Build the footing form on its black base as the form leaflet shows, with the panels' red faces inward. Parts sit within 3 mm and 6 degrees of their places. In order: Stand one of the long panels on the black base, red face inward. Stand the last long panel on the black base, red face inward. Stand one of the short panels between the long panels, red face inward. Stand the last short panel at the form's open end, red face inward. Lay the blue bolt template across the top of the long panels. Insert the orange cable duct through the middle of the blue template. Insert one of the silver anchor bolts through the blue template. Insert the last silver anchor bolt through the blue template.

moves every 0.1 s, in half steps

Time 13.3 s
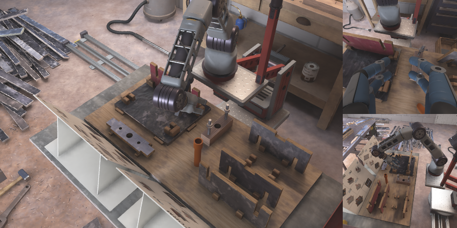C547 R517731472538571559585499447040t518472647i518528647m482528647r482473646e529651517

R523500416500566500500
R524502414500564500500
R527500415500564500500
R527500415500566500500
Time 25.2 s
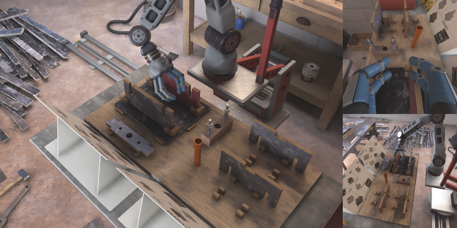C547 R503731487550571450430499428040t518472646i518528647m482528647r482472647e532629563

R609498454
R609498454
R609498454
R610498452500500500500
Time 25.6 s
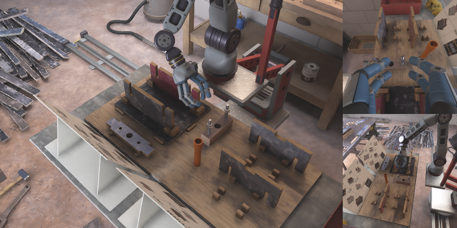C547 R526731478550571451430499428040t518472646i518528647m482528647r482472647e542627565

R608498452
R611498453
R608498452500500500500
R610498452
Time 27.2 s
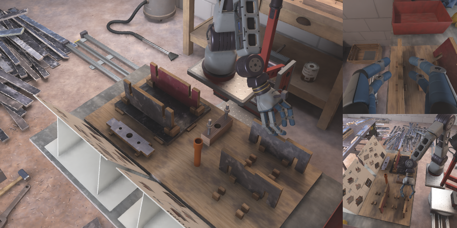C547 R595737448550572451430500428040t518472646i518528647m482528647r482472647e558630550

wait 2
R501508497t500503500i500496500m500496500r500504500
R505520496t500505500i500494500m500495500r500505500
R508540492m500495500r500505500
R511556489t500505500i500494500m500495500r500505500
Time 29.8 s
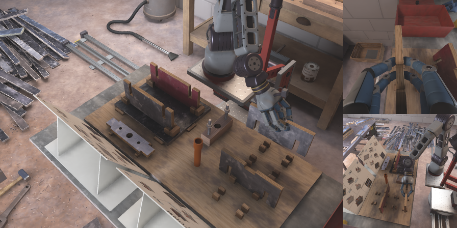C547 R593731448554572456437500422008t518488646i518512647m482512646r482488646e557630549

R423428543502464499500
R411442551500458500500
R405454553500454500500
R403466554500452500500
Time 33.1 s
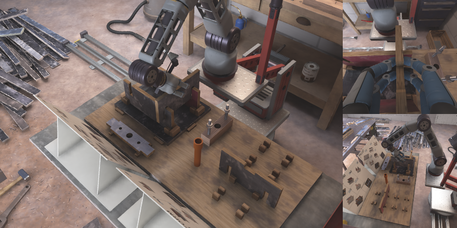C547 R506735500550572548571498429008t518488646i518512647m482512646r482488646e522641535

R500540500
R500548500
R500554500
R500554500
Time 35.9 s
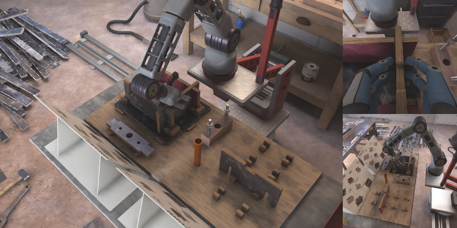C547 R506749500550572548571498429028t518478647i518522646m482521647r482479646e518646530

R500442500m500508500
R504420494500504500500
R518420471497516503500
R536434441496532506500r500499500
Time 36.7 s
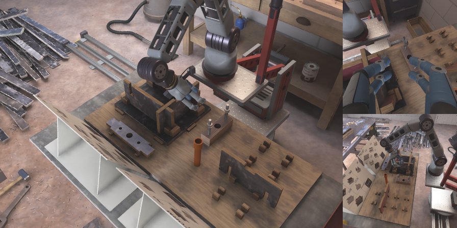C547 R521730477558578522537499407040t518472647i518528646m482528647r482472647e527639536

R563504402498552510500
R563504402498552510500
R564506404498554512500
R562504405498554512500
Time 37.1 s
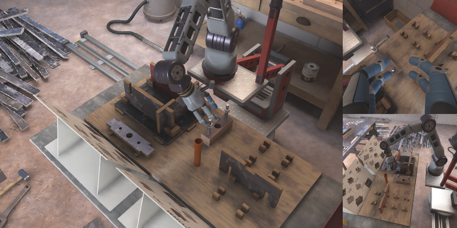C547 R533731457556583501501500400040t518472647i518528646m482528647r482472647e533639534

R564506404500554511500
R563504402500554511500
R565506401503554512500
R565506401503552512500
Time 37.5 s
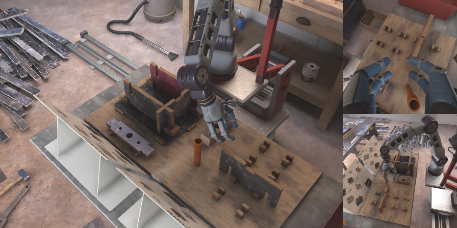C547 R546732437547587483465501406040t518472647i518528646m482528647r482472647e540639532

R565512403504552509500
R562516405504550509500
R558526411504546509500
R551530424503538507500
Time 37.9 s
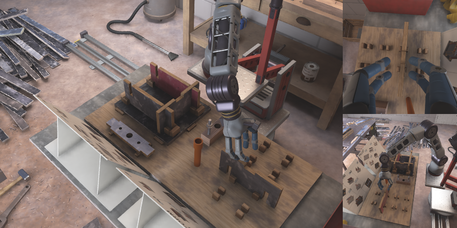C547 R559735419534590473437500423040t518472647i518528646m482528647r482472647e547642524

R534534451502526504500
R518532475501512502500
R505518491
R501508497
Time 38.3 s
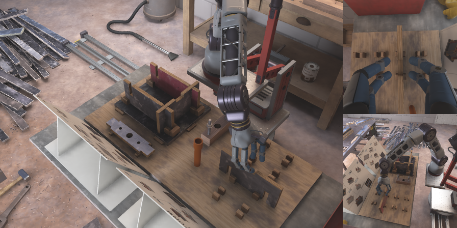C547 R562740414531591471431500428040t518472647i518528646m482528647r482472647e550646518

hold
hold
hold
R500508500t500504500i500497500m500497500r500503500
R501518497t500505500i500496500m500495500r500505500
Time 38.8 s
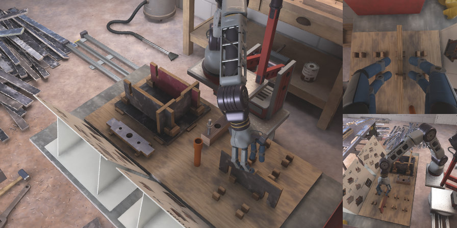C547 R562740414531591471431500428038t518473647i518527646m482527647r482473647e550646518

R503536497t500505500r500505500
R505550496t500505500i500496500m500495500r500505500
R507558495t500505500i500496500m500495500r500505500
R507554495t500505500i500496500m500495500r500505500
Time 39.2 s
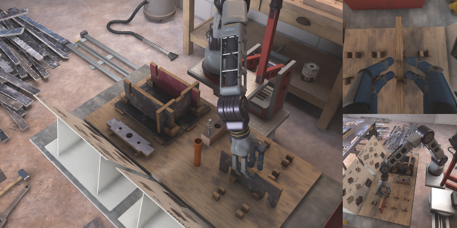C547 R563751413531591471431500428025t518481647i518522646m482521647r482480647e550649514

R505540496t500505500i500496500m500495500r500505500
R503528497t500505500i500496500m500495500r500505500
Rt500505500i500496500m500495500r500505500
Rt500505500i500496500m500495500r500505500
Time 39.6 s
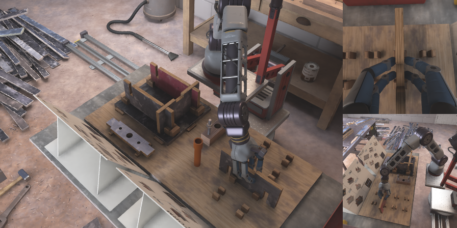C547 R564756412531591471431500428015t518486647i518517646m482515647r482485647e550651512

R500500500t500505500i500496501m500495500r500505500
Rt500500499i500496501m500500499r500505500
Rt500507497i500492497m500490496r500509496
Rt500520490i500474486m500472485r500527485
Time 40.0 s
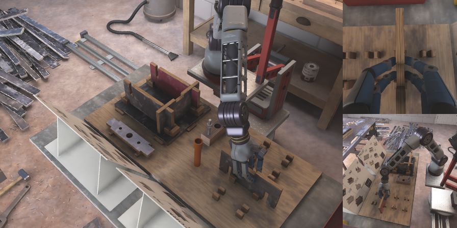C547 R564756412531591471431500428011t518488646i518515647m482515646r482488647e550651512

Rt500531482i500460473m500458473r500540472
Rt500532479i500457469m500455468r500543468
hold
R500492500t500531480
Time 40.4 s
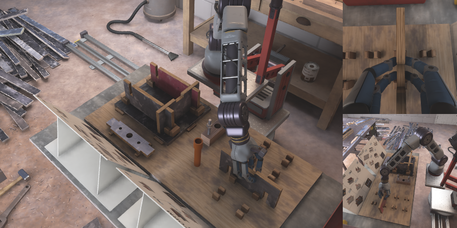C547 R564756412531591471431500428008t518490646i518514646m482513646r482489646e550651511

R500480500
R500454500
R498426501
R494400507500504500500
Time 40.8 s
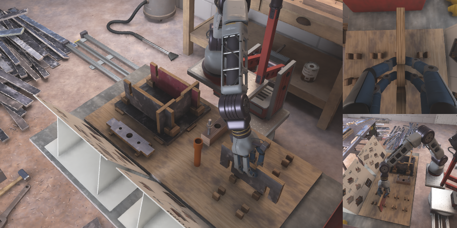C547 R563745412531591471431500428008t518490646i518514646m482513646r482489646e550649515

R486392519500508500500
R475392532500512500500
R460402549500518500500
R449420565500524500500
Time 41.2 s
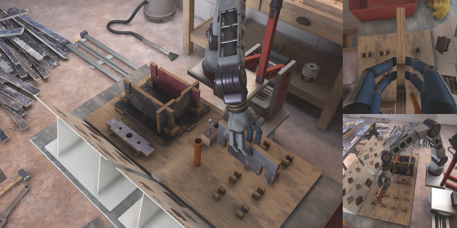C547 R557725420527590467423500436008t518490646i518514646m482513646r482489646e550640527

R441436577500528500500
R434454584500532500500
R431466590503534501500
R430478590503534501500
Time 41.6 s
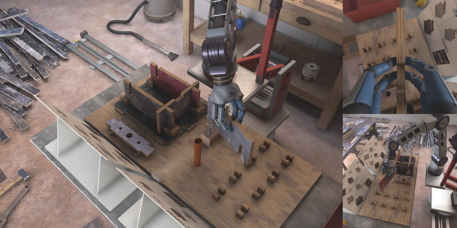C547 R543716437520591462411500454008t518490646i518514646m482513646r482489646e549631546

R428486591501534502500
R426490592500536500500
R428492593500536500500
R428492591503536501500
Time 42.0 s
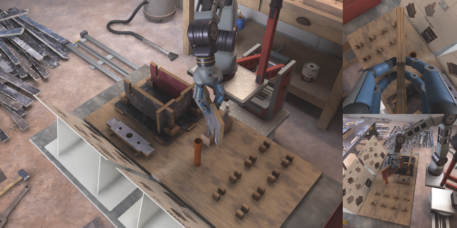C547 R528714455510590458403500478008t518490646i518514646m482513646r482489646e550627564

R428492591503534501500
R428494591503534501500
R428494591501534502500t500530481i500457468r500542469
R428492591501536502500
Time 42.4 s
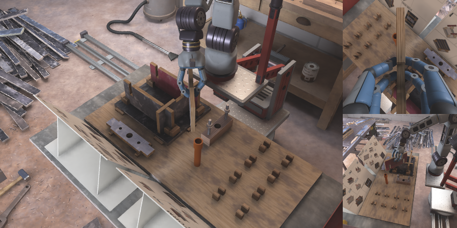C547 R513713473500590457400500501008t518490646i518514646m482513646r482489646e554626578

R426492592501536502500
R428492591502536499500
R427492589502534499500
R427492589503534501500
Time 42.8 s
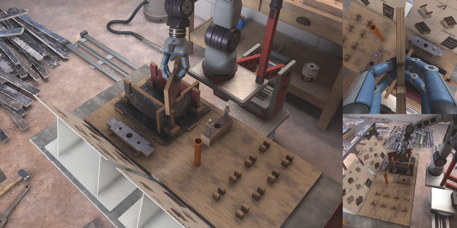C547 R498712492490591459403501526008t518490646i518514646m482513646r482489646e560626587

R426492592501536502500
R426494592501536502500
R425494590501536502500
R425498590503536501500
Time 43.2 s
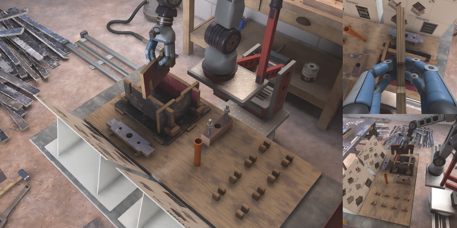C547 R482711510479590462413501549008t518490646i518514646m482513646r482489646e566626589

R425502590502536499500
R430510586502534499500
R437522577503530501500
R452528557503522501500
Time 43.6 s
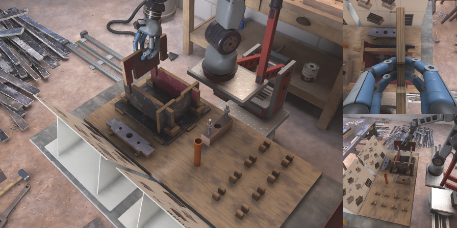C547 R469714527472591468426501567008t518490646i518514646m482513646r482489646e567626586

R472530531501512502500
R489524511
hold
hold
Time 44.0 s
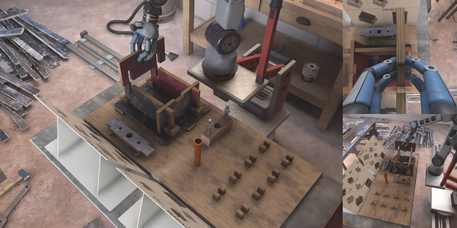C547 R466718530471591469428500570008t518490646i518514646m482513646r482489646e565626585

R500498500
hold
R500500500502500499500
R501508497
R505516496503498501500
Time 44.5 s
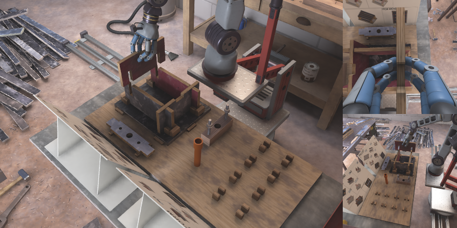C547 R467719529471591470428500570008t518490646i518514646m482513646r482489646e564626585

R506522498503496501500
R502528499
R500540500
R500552500
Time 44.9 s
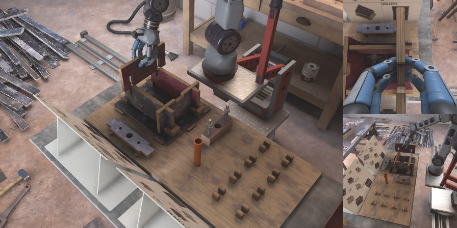C547 R467726529471591471427499568008t518490646i518514646m482513646r482489646e562626584

R500556500
R500554500
R501546502
R501538502
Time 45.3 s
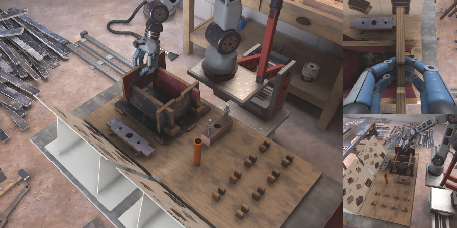C547 R467737529471591471427499568008t518490646i518514646m482513646r482489646e556626581

R500540500
R500546500
R500554500
R501554502i500457467m500456469
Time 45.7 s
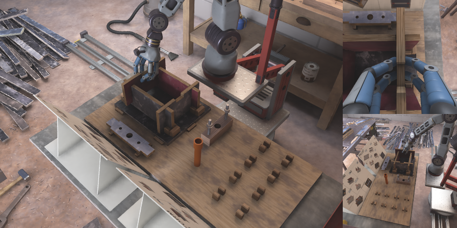C547 R467747529471591471427499568008t518490646i518514646m482513646r482489646e549626578

R501544502
R501528502
R500512500
R500504500
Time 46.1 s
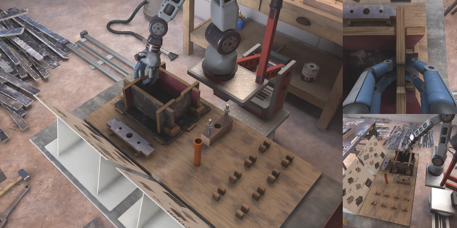C547 R467752529471591471427499568008t518490646i518514645m482513646r482489646e544626575

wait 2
Rt500516493i500475487m500475488r500524488
Rt500501500i500499500m500499500r500501500
Rt500499500i500500501m500500501r500499500
Ri500500499m500500499
Rt500500499i500500499m500500499r500500499
Rt500500499m500500499
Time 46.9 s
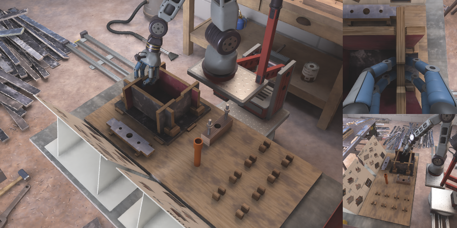C547 R467752529471591471427499568013t518488646i518517646m482516646r482487646e544626575

Rt500497500i500503500m500503500r500497500
Rt500496500r500497500
Rt500497500
Rt500498500r500497500
Rt500498500i500500501
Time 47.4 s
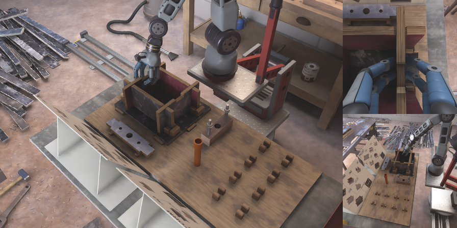C547 R467752529471591471427499568020t518483646i518519646m482519646r482483646e544626575

Ri500499500
Ri500499500
Ri500499500
hold
Rt500497500i500502500m500502500r500497500
R500490500t500493500i500506500m500506500r500493500
R499474498t500490500i500509500m500509500r500490500
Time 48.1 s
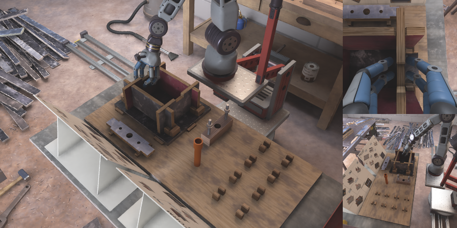C547 R467750529471591471427499568029t518477646i518522646m482522646r482478646e545626575

R499446498t500489500i500511500m500511500r500489500
R499424498t500489500i500512500m500512500r500489500
R498404494500494500500t500489500i500512500m500512500r500489500
R495400483501486497500t500489500i500512500m500512500r500488500
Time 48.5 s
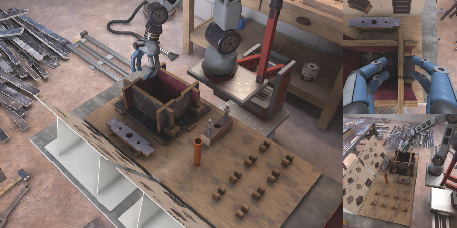C547 R466734528472591470425499566056t518463646i518536647m482536647r482465646e555626580

R488412462505470496500t500489500i500512500m500512500r500488500
R481436441508456494500t500489500i500512500m500512500r500488500
R478468427510446494500m500508500
R479492424510440494500
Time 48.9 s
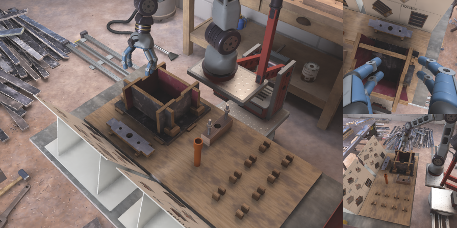C547 R464723516485594469408498540081t518451646i518548647m482548647r482452646e551626578

R478514422510440494500
R478526422511440495500
R477534421510440498500
R478536422511440500500
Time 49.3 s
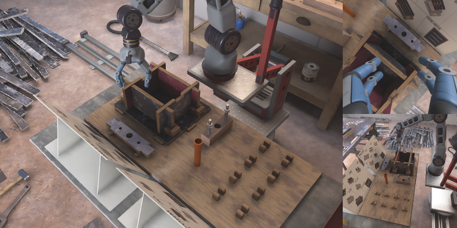C547 R460727502498596473400499504082t518451646i518549647m482549647r482451646e534629566

R478540422511442500500
R480542422512442502500
R479548420510442502500
R480554422510442504500
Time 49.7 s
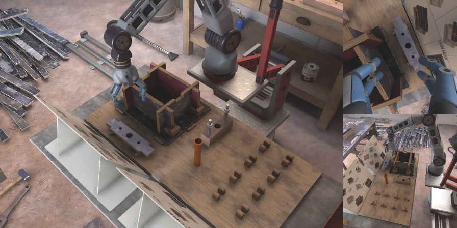C547 R456737485508598483409500458082t518451646i518549647m482549647r482451646e519636552

R481568423510444504500
R483576429509446507500
R487582445507458506500
R493580464502474504500
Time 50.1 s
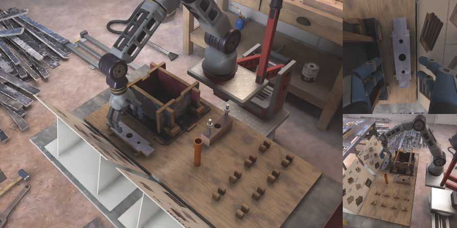C547 R453753472508599493428501430082t518451646i518549647m482549647r482451646e509647536

R497562482501488502500
R500540494
R502518499
hold
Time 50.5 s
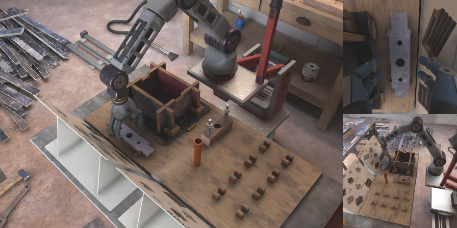C547 R453761470508599493430501428082t518451646i518549647m482549647r482451646e506651532

hold
hold
R500508500t500504500i500498500m500498500r500502500
R500520500t500507500i500495500m500495500r500506500
R500536500
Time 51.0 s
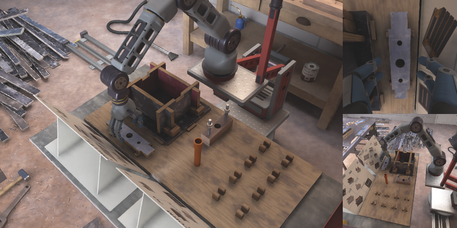C547 R453762470508599493430500428077t518454646i518547647m482547647r482453646e506651532

R500546500i500495500m500495500r500506500
R499542498t500504500i500495500m500495500r500505500
R500528500t500504500i500495500m500495500r500505500
R500514500t500505500i500495500m500495500r500505500
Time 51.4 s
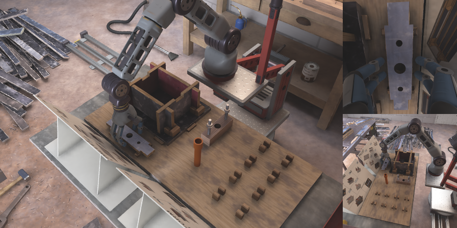C547 R453770470508599493430500428066t518460646i518541647m482541647r482460646e504654529

Rt500505500i500495500m500495500r500505500
Rt500505500i500495500m500495500r500505500
Rt500504500i500495500m500495500r500505500
Rt500504500i500495500m500495500r500505500
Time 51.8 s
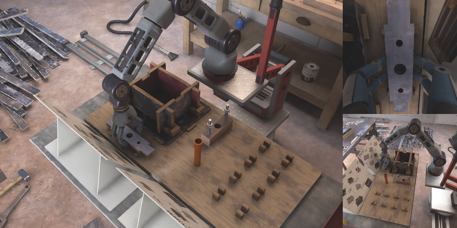C547 R453771470508599493430500428054t518466646i518536647m482536647r482465646e503654529

Rt500499500i500499500m500499500r500501500
Rt500504500i500493499m500492499r500507499
Rt500510498i500485497m500484497r500515497
Rt500515497i500479495m500478495r500521495
Rr500521495
Rm500480495
R500492500
R500480500
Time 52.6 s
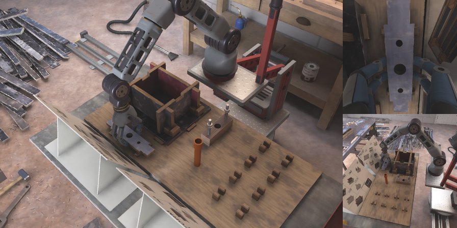C547 R453770470508599493430500428051t518467646i518534646m482534647r482467646e503654529

R500454500
R502428504
R506404508
R511390517
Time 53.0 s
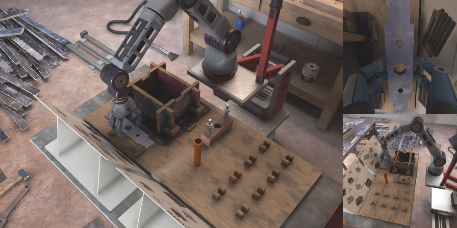C547 R454757471508599493430500428051t518467646i518534646m482534647r482467646e508649534

R521388528501500502500
R530394540
R543408556503500501500
R551426570503500501500
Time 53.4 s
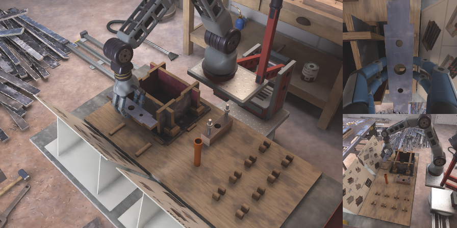C547 R458738477506600493430499428051t518467646i518534646m482534647r482467646e518639545

R561446583503500503500
R566466589503500503500
R570482594505500502500
R570494594
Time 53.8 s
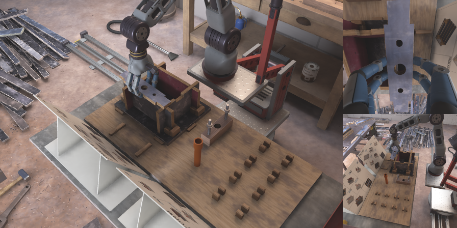C547 R472728497504600495430499428051t518467646i518534646m482534647r482467646e533630560

R566508589503500503500
R560522581503500503500
R545532559
R523532534
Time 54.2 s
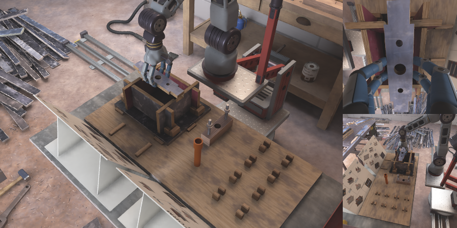C547 R484732513502600497430499428051t518467646i518534646m482534647r482467646e545626571

R506526510
hold
hold
R500498500
